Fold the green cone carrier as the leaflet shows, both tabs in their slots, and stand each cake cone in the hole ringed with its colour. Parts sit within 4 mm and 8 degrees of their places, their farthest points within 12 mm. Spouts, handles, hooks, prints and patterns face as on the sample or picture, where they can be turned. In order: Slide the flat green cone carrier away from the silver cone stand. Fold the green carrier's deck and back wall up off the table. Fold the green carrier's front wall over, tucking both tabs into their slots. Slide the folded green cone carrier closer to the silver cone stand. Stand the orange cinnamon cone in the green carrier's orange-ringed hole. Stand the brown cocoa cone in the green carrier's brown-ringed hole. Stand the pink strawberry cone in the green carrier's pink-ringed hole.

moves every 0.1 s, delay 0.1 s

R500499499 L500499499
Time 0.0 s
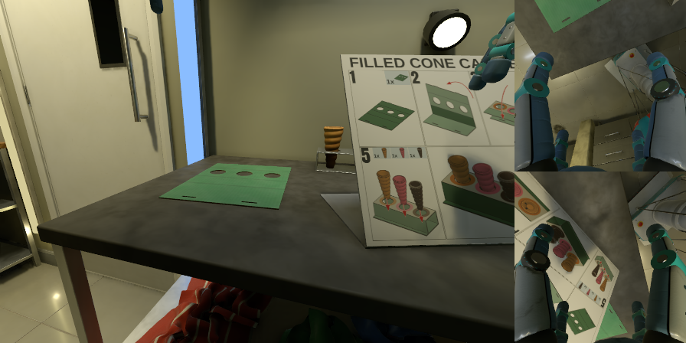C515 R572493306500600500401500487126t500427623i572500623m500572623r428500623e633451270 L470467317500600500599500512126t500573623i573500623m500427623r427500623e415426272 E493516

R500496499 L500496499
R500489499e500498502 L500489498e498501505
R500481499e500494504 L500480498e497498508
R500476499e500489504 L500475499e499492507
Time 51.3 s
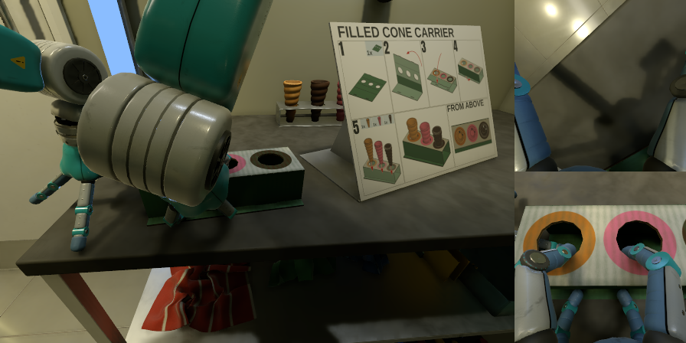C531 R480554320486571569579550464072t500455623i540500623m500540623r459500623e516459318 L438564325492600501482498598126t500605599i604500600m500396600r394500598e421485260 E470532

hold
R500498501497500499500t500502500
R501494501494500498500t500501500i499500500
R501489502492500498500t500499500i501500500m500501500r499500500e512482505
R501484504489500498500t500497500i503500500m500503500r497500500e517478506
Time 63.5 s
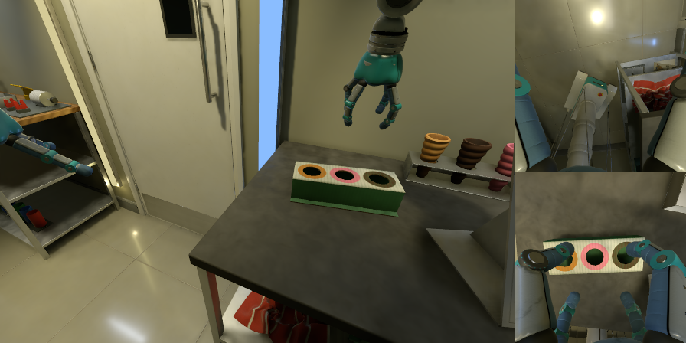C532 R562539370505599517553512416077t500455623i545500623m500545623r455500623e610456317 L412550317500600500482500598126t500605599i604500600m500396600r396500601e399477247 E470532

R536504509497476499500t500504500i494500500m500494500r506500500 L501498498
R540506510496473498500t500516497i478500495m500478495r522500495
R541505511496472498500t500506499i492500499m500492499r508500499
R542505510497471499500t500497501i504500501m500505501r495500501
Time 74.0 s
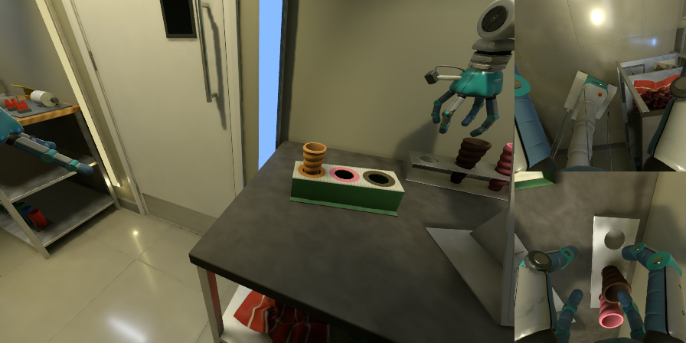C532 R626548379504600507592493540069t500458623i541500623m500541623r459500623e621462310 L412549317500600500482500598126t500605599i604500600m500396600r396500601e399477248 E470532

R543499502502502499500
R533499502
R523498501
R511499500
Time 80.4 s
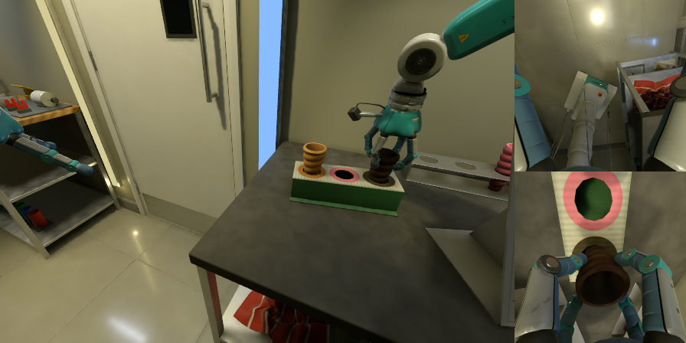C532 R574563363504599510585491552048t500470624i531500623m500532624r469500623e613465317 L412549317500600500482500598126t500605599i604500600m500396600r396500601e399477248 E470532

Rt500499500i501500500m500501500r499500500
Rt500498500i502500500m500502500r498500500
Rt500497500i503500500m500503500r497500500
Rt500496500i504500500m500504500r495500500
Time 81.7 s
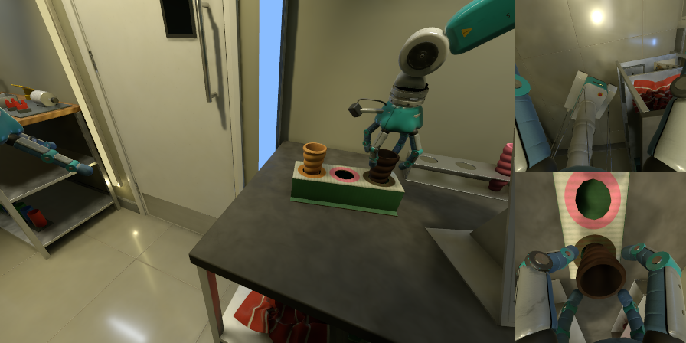C532 R575557363505599510585491552070t500458624i541500623m500542624r459500623e616461314 L412549317500600500482500598126t500605599i604500600m500396600r396500601e399477248 E470532

R531471501500503500500
R545487504500503499500
R552496505501503499500
R552499505501503499500
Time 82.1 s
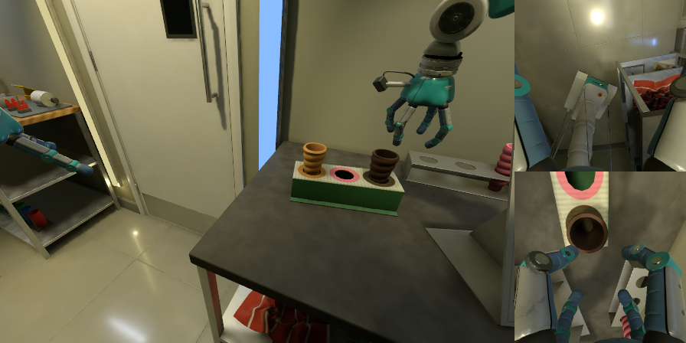C531 R587547364506599511587490549070t500458624i541500623m500542624r459500623e621457308 L412549317500600500482500598126t500605599i604500600m500396600r396500601e399477248 E470532

R553499504501504499500
R553499504501504499500
R553499504501503499500
R552499504501503499500
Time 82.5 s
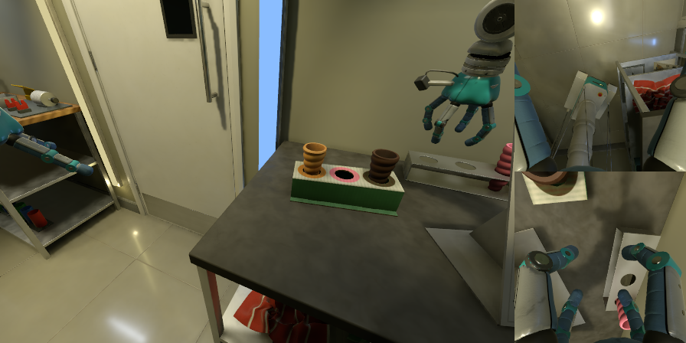C532 R613547367508599512589488544070t500458624i541500623m500542624r459500623e627455301 L412549317500600500482500598126t500605599i604500600m500396600r396500601e399477248 E470532

R552499505501503500500
R552499505501503500500
R553499504501503499500
R552499504500503499500
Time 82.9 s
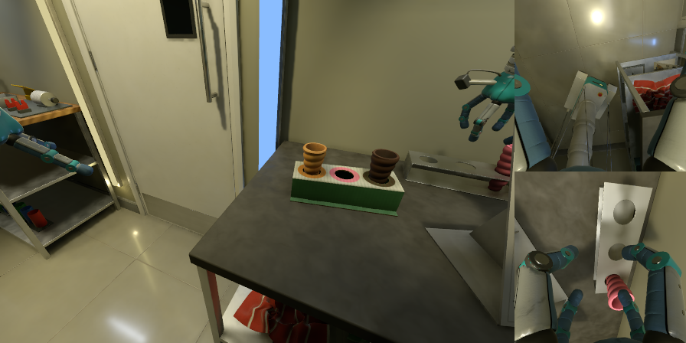C532 R636548369509599513591487539070t500458624i541500623m500542624r459500623e627457301 L412549317500600500482500598126t500605599i604500600m500396600r396500601e399477248 E470532

R550499504501503499500
R545500504501503499500
R535499503501502499500
R524499502
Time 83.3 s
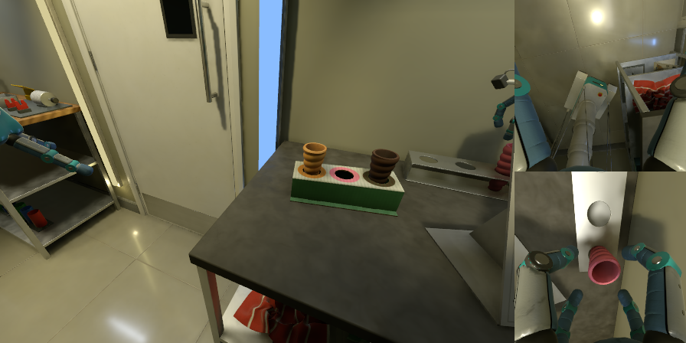C532 R655548371510599513593486535070t500458624i541500623m500542624r459500623e626462303 L412549317500600500482500598126t500605599i604500600m500396600r396500601e399477248 E470532

R513498501500501499500
Re497501503
hold
hold
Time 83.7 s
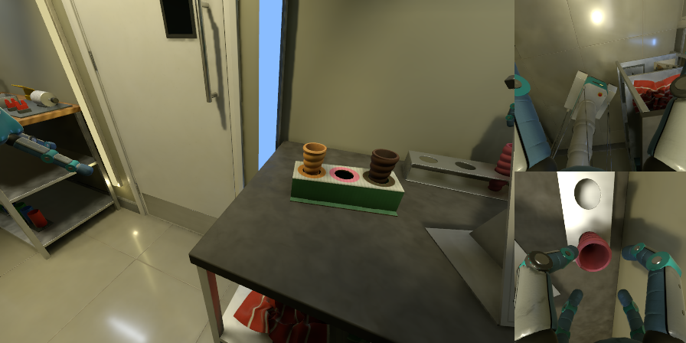C532 R662548372511598513593485534070t500458624i541500623m500542624r459500623e625465306 L412549317500600500482500598126t500605599i604500600m500396600r396500601e399477248 E470532

R500507499
R500514499
R500518499
R501519500
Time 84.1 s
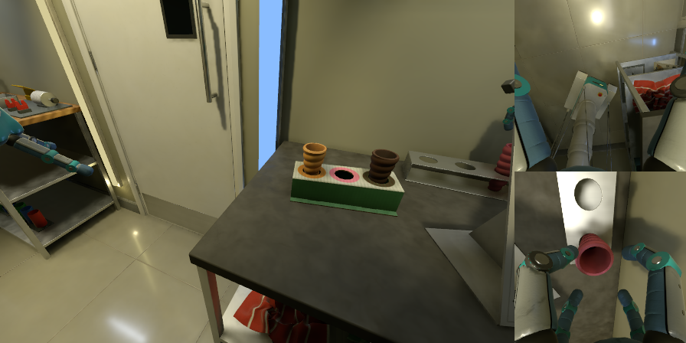C532 R662552372511598513593485534070t500458624i541500623m500542624r459500623e624469307 L412549317500600500482500598126t500605599i604500600m500396600r396500601e399477248 E470532

R500519500
R500518499
R501515499
R500513499
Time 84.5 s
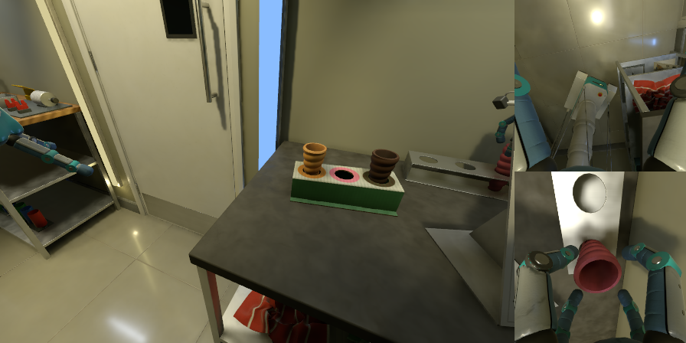C532 R662561372511598513593485534070t500458624i541500623m500542624r459500623e623476309 L412549317500600500482500598126t500605599i604500600m500396600r396500601e399477248 E470532

hold
R501501499
hold
Rt500506500i495500500m500495500r505500500
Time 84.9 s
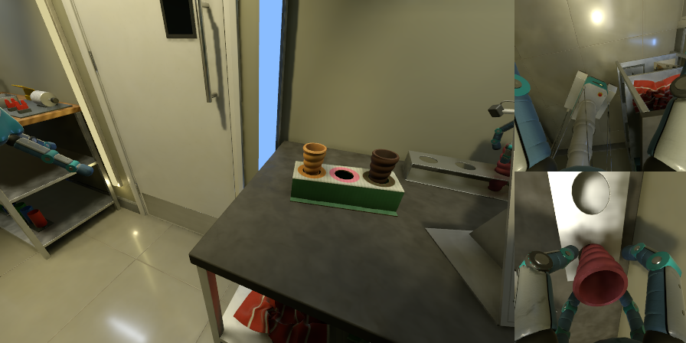C532 R662564372512598513593485534070t500458624i541500623m500542624r459500623e622477309 L412549317500600500482500598126t500605599i604500600m500396600r396500601e399477248 E470532

hold
Rt500506500i495500500m500495500r505500500
Rt500507500i495500500m500494500r505500500
Rt500507500i494500500m500494500r505500500
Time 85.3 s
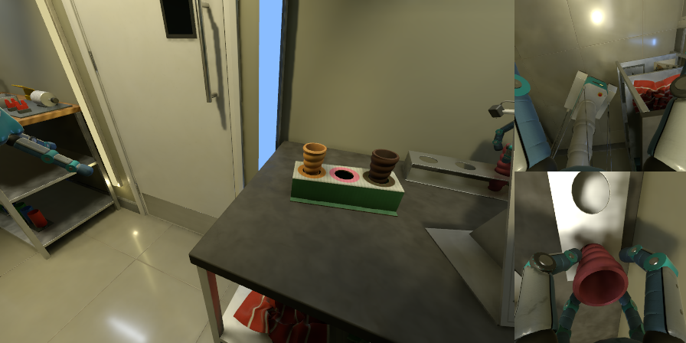C532 R662564372512598513593485534059t500464624i537500623m500537624r463500623e622478309 L412549317500600500482500598126t500605599i604500600m500396600r396500601e399477248 E470532

Rt500507500i494500500m500494500r506500500
Rt500507500i494500500m500494500r506500500
Rt500502499i494500500m500499499r506500500
Ri499500500m500499499r503500500
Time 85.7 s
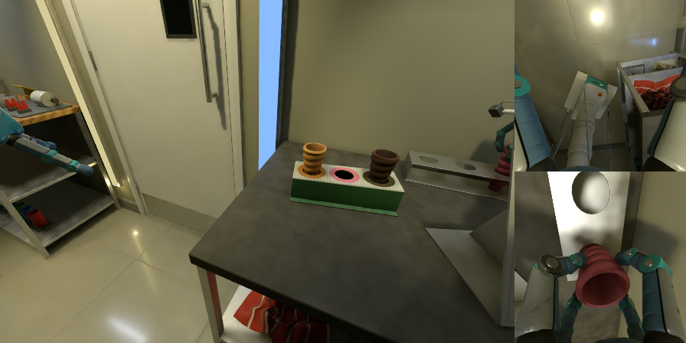C532 R662564372512598513593485534049t500471624i531500624m500533624r469500624e622477309 L412549317500600500482500598126t500605599i604500600m500396600r396500601e399477248 E470532

Rt500507498i494500498m500492498r506500498
Rt500509497i492500497m500489497r507500497
Rt500508498
R500493500i492500498r507500498
R500483500m500491498
